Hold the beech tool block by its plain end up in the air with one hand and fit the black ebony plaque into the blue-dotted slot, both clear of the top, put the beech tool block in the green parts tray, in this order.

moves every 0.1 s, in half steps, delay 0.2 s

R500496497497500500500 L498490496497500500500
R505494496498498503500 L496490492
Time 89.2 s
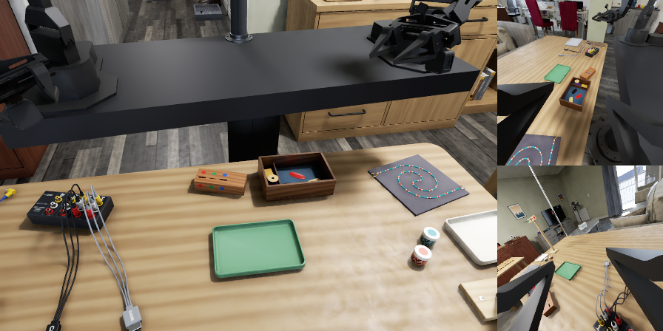C540 R417570357573515433432516429066 L568566405421541455456514589066

R512490494497494505500 L492490487498502496474
R529492496499488512500 L488496482499506487500
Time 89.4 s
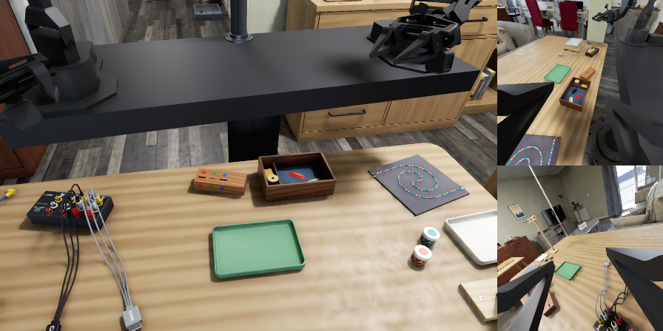C540 R417570357573516434432516429066 L568567405421541455456514589066

R549498500502480518500 L485508480503510478500
R566508507509472526500 L483522476506514467500
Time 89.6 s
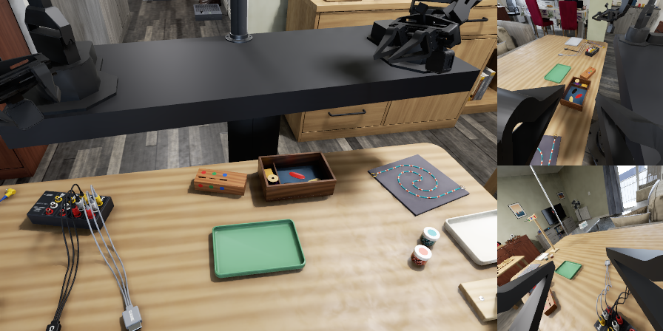C540 R420570357575518436434515426066 L567567404422544456458514590040

R578516511513466531500 L481532472507518459500
R578518513516466536500 L480536469508520454500
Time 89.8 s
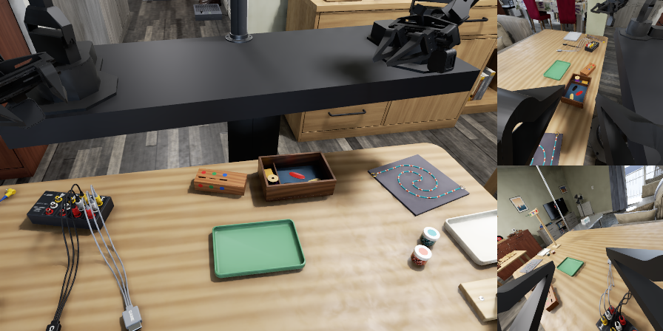C540 R424571357578523441438514423066 L566569403424550459461514591040

R580520515515466538500 L482536466507522451500
R576526517517466539500 L481536467507522449500
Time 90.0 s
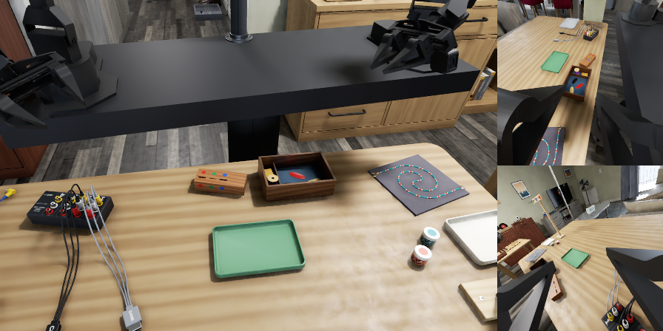C540 R431573359580534451444514418066 L565572401429561465467515593040

R577534519517466541500 L483536469507524449500
R573540522519468543500 L482536470507524449500
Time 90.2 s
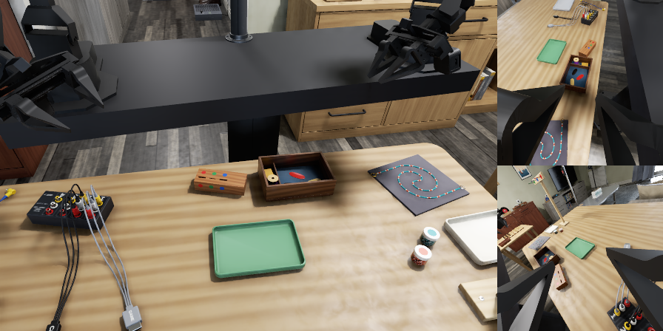C540 R437576361581545461451514414066 L564576399436571472474514595040

R571542520518468544500 L483536469507524449500
R568544518517470546500 L484536467507524449500
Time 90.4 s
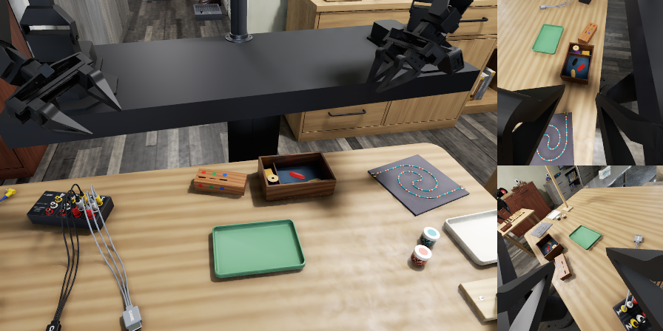C540 R443580364578556472457515411066 L562580397445581478481514597040

R567542515514470546500 L485534465508524450500
R565538511511470547500 L485532465508524450500
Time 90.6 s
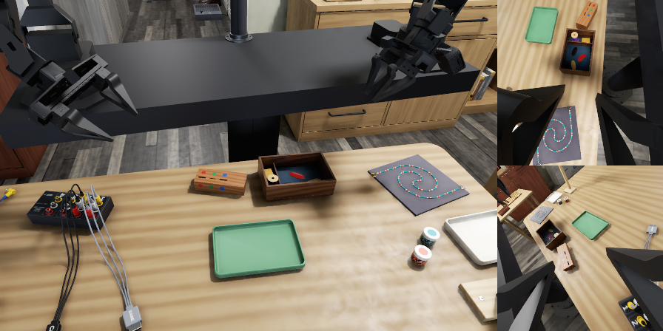C540 R449584366572567483462517409066 L561584395456588484488512599040

R565536511508470547500 L485532462508522450500
R564534510507470549500 L485528465509522452500
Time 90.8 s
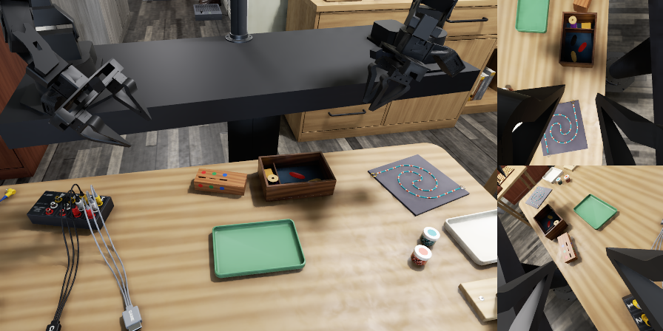C540 R454588368564577492467518407066 L560588393468594489496510599040

R561534511504470549500 L486524468508520457500
R562532509503470551500 L490518473507516466500
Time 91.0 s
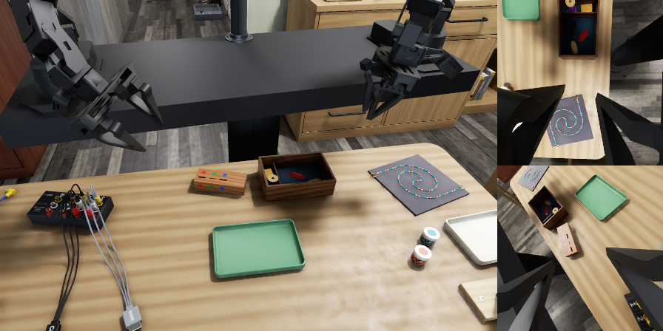C540 R459591370553585500471518406066 L559591391481598494503506600040

R565530509503470551500 L492512477503510475500
R569528507501470552500 L493504483500506486500
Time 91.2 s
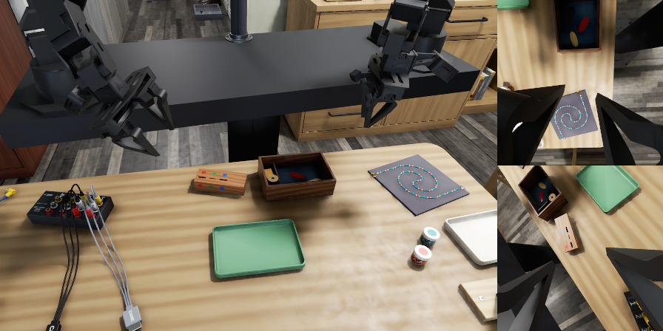C540 R463594371540591505475517405066 L559594389492600498508502600040

R573528507498472552500
R578530508495472553500
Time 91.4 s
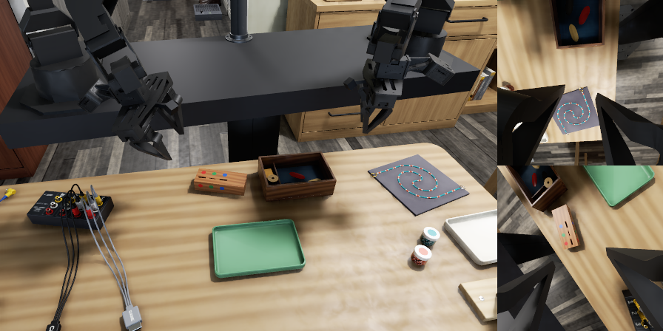C540 R468597372526596510479515403066 L559595388498600500510500599040

R582530511494474554500
R587530512492474553500
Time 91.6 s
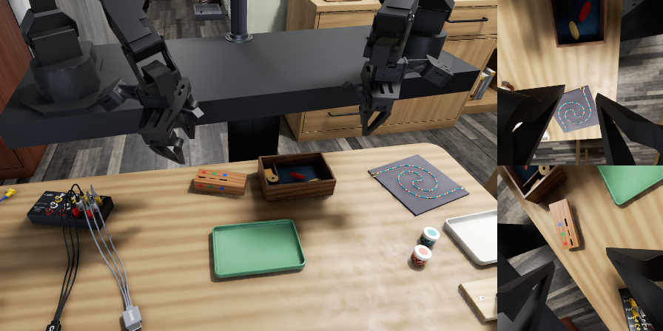C540 R474601373510599511484512402066 L559596388499600500511500599040

R594526512491474552500
R598526513489476551500
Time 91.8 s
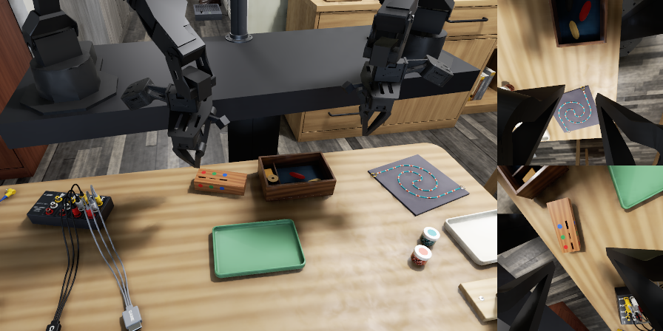C540 R480604375494599510488509401066 L559596388499600500511500599040

R599526516488478545500
R583532517489482536500
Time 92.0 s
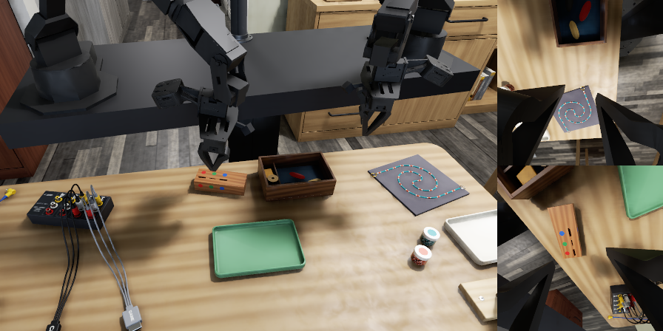C540 R488607376479597507494506400066 L559596388499600500511500599040

R565534516490486525500
R543532508492492514500
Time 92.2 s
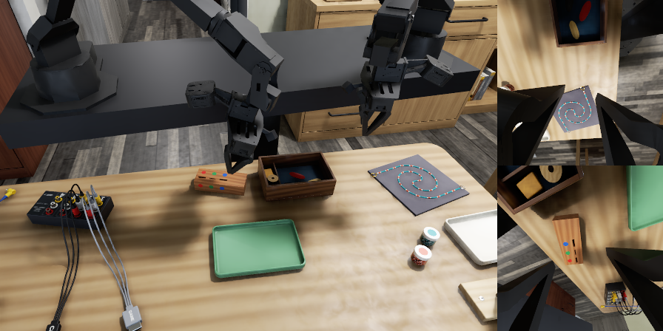C540 R495610378467594503500503400066 L559596388499600500511500599040

R527524499
R518512495
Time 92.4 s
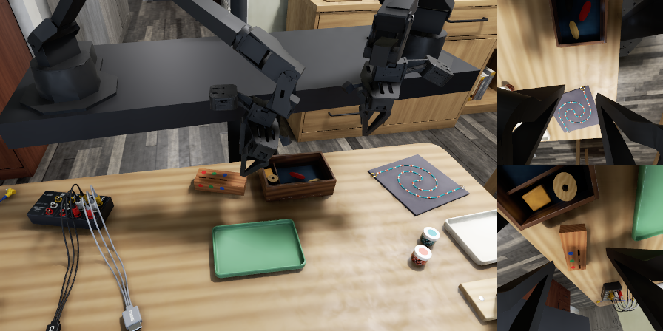C540 R498614379461592500503501400066 L559596388499600500511500599040

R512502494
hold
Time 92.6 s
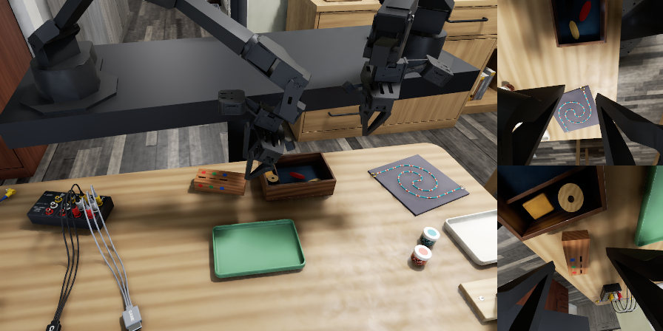C540 R499617380460591499503500400066 L559596388499600500511500599040

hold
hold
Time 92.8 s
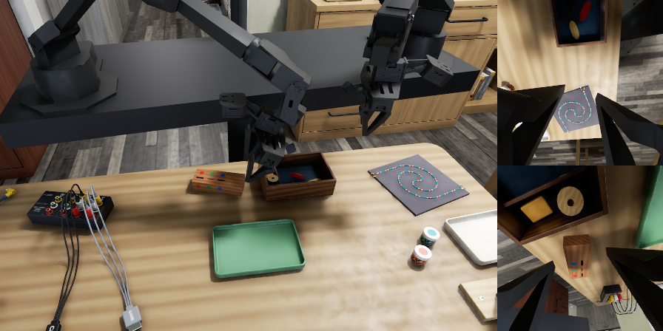C540 R499617379459591499503500400066 L559596388499600500511500599040

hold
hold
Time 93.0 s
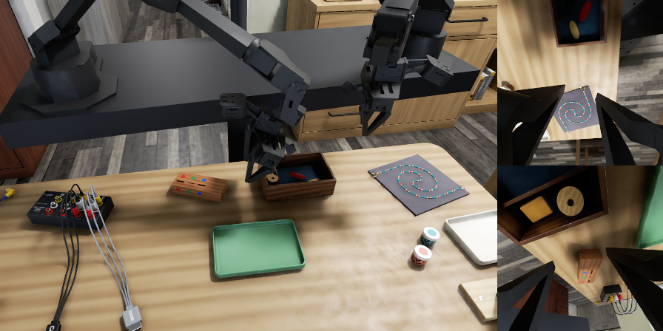C540 R499617379459591499503500400066 L559596388499600500511500599040

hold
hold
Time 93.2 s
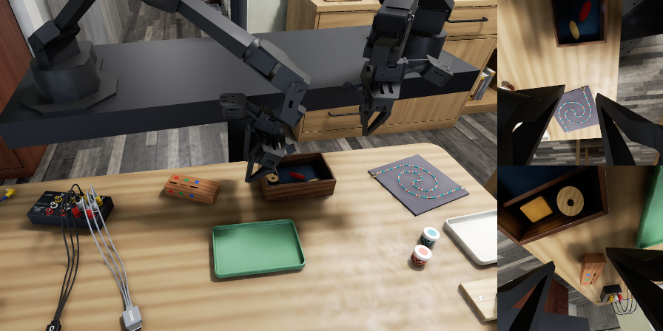C540 R499617379459591499503500400066 L559596388499600500511500599040

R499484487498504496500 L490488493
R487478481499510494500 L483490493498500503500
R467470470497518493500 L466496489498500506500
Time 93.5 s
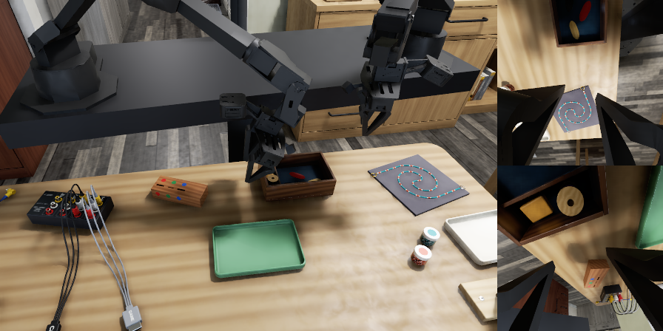C540 R499617379459591499503500400066 L559596388499600500511500599040

R452458457496526492500 L445504484498502510500
R442452447494532491500 L421514481497502515500
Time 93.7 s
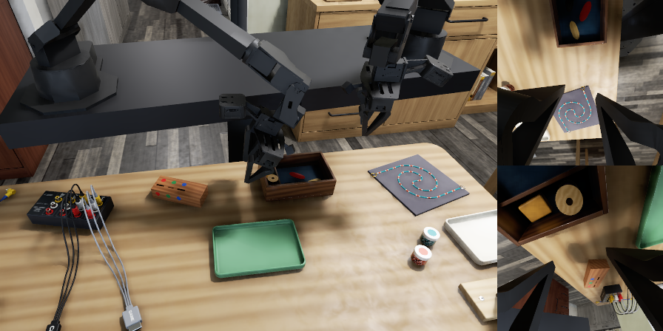C540 R497618379458591501501501400066 L558596388499600500511500599040

R433460446494534491500 L400520476496502519500
R434468451496532492500 L385524473498500523500
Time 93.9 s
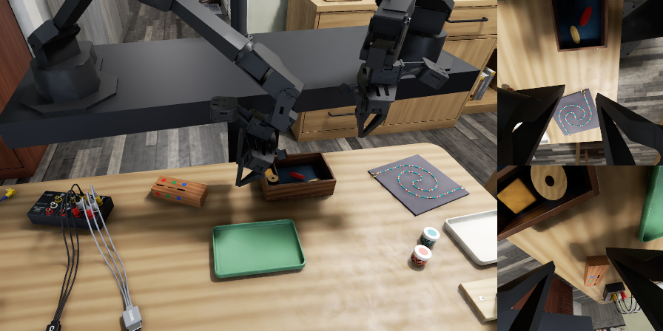C540 R491617375459591504491500400066 L553598387496600501511500599040

R443472460496528492500 L379526474498500523500
R463474472 L385528473500500522500
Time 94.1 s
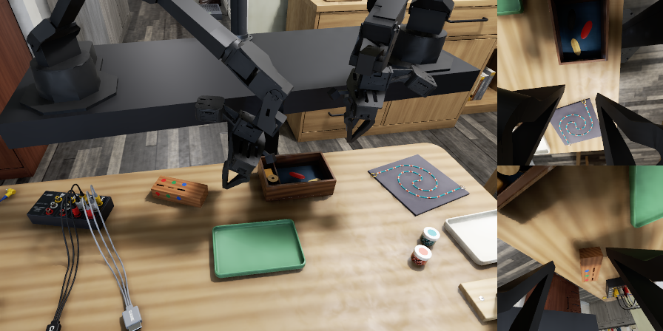C540 R486616372460591506484500401066 L547600385492600501511500599040

R483476483496512492500 L393532474499500519500
L412532475499500516500
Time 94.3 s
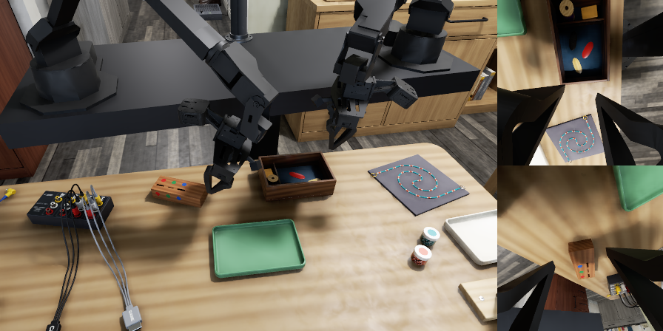C540 R480616369460591509477500403066 L538604384486599501511500599040

L433530480
L455518483
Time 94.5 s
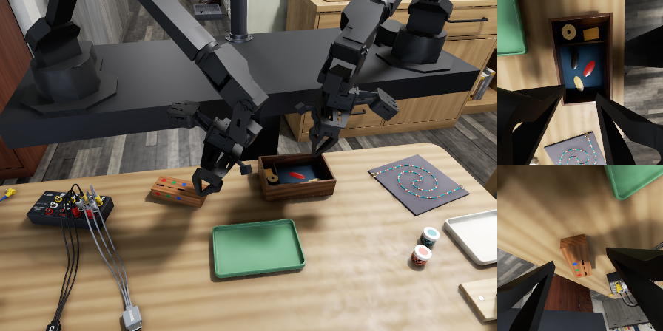C540 R478616368461591510474500403066 L530608382482598502511500599040

L470506487
L481494489497500505500
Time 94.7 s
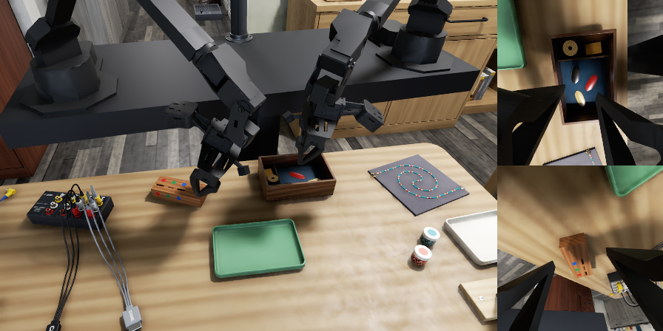C540 R478616369461591511473500404066 L525612381480598502511500599040

L487488491
hold
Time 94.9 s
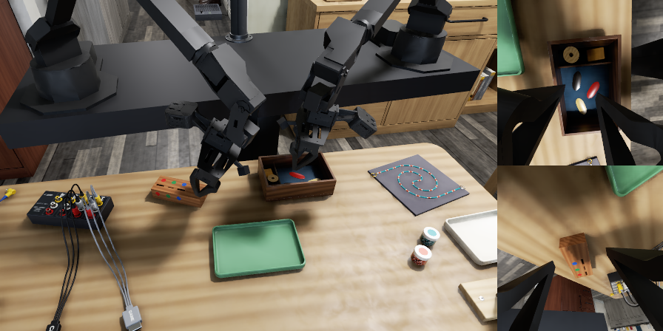C540 R478616369461591511473500404066 L524613381480598502511500599040

hold
hold
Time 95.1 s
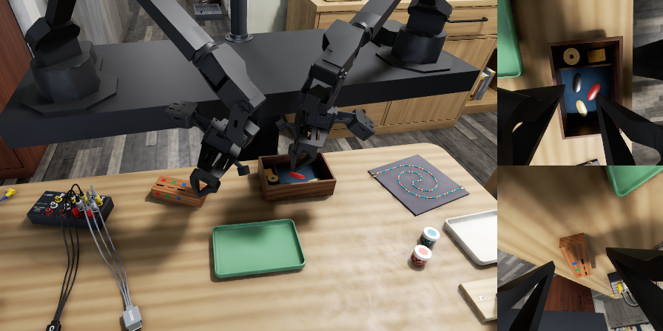C540 R478616369461591511473500404066 L524614381480598503511500599040

R510480497496502492500 L491488491497498500500
R506488502496504492500 L491496491498494496486
R501504506497506490500 L491506491500488490500
R494520508499506492500 L487516494499484487493
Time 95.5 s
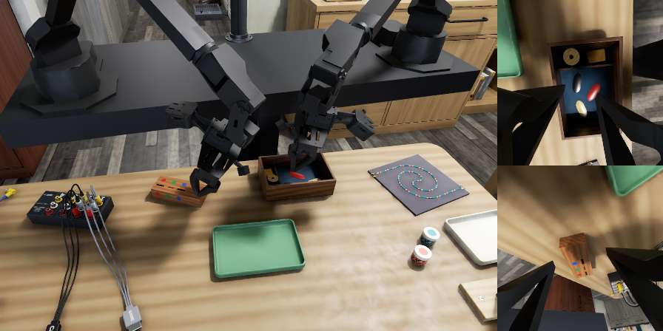C540 R478617369461591511473500404066 L524614380480598502510500599040

R489530509 L486522495499484487500
R484538509498504496500 L486526495498488489500
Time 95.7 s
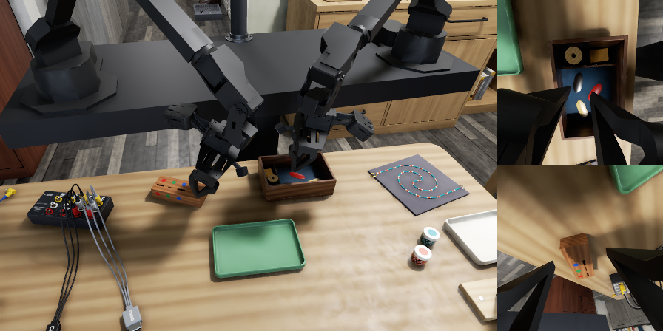C540 R477619370462592511472500404066 L524616380483599503506498600024

R484538506 L487524494
R486536502 L490520490496496499500
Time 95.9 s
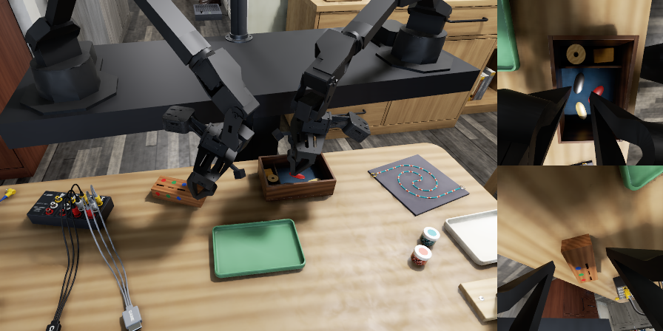C540 R476622371464592511471500404066 L524619380488599502501498600024

R490526498 L491512489
R493516495 L492504487
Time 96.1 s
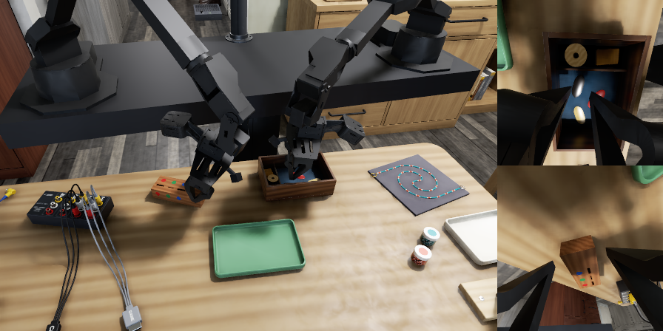C540 R475625372464592512470500405066 L523622381490599503499497600024

hold
hold
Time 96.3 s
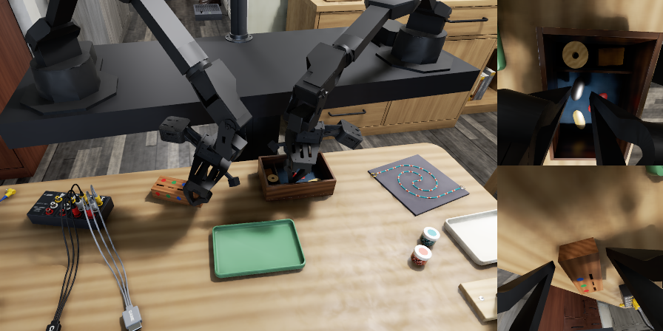C540 R474628372464592512470500405066 L523625381490600502499498600024

R500498497
hold
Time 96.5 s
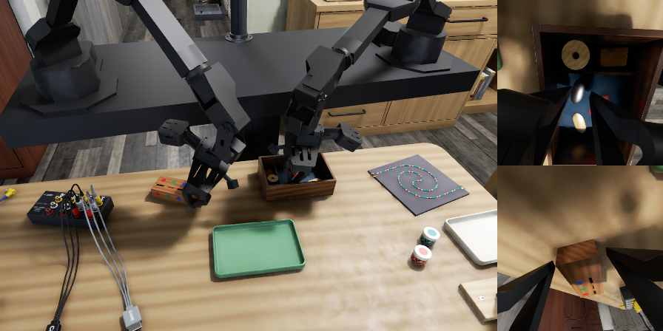C540 R473628372464592512470500405066 L523626381490599502499498600024

hold
R501496496498500499486 L491488489
R501496496498500499460 L490490490
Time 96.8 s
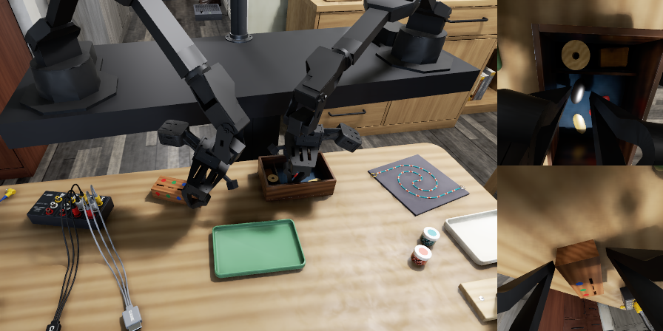C540 R473629372464592512470500405066 L523626381490599502499498600024

R501496496498500499461 L490496490
R501496496498500499490 L488500489
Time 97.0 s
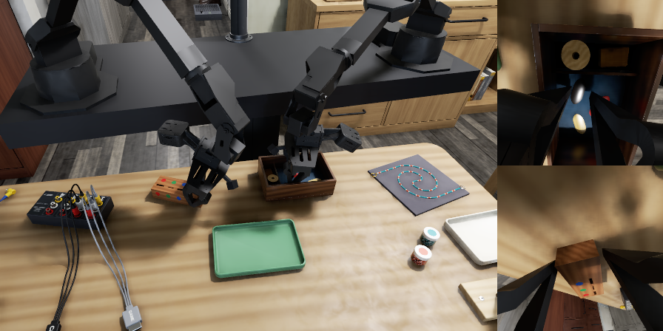C540 R473629372464592512470500405043 L523626381490600502499498600024

R501496496498500499490 L488500489
R501496496498500499490 L492498487
